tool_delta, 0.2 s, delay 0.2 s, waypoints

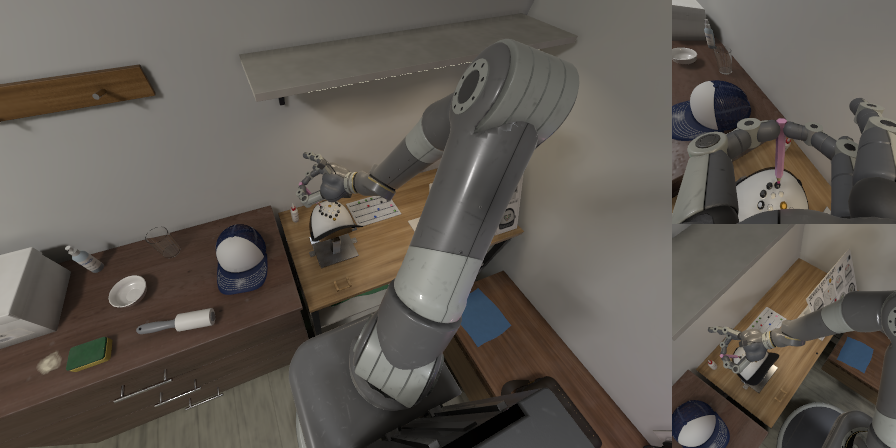R -107 605 616, -83 41 39, 33 -21 92, 3, tips 0 -17 158, 30 94 176, 0 9 161, -30 95 177. Camera 1709, 0 80 60, 100 0 0

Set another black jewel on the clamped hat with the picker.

R505529494494502507497t500507497i500501500m500486491
